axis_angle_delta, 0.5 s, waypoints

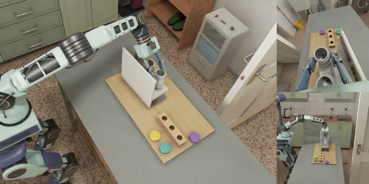R 666 -189 189, 10 -67 -74, -99 -15 0, 50. Base. Camera 110 -702 1142, 36 42 -83, 83 -55 8

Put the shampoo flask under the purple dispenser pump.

position: 0.0 0.0 -1.9; rotation: 0.63 0.78 0.01 0.7; gripper: 4.0
